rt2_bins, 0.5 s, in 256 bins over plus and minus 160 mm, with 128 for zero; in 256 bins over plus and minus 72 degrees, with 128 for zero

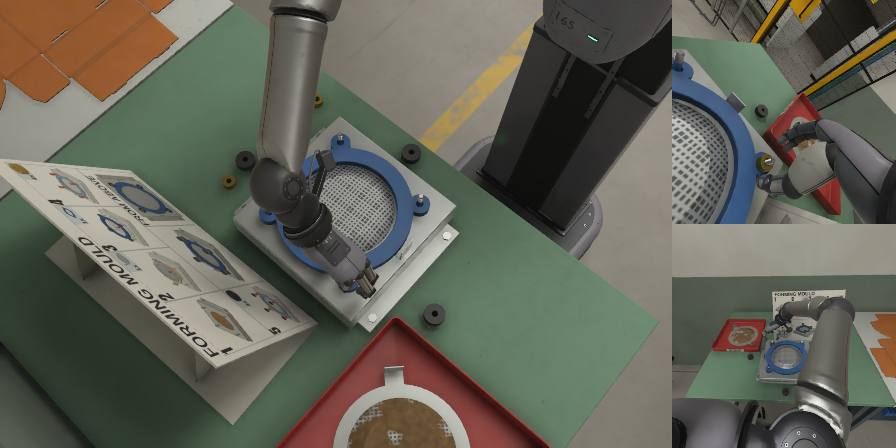R 550 -39 99, 0 0 -100, -3 100 0, 46, tips 13 10 104, 20 69 105, 4 69 105, -8 34 51. Base. Camera 768 176 991, -27 -29 -92, -68 74 -3

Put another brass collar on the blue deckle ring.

0 104 60 146 128 128 127 101 128 128 128 128 128 128 129 128 128 128 128 130 128 128 128
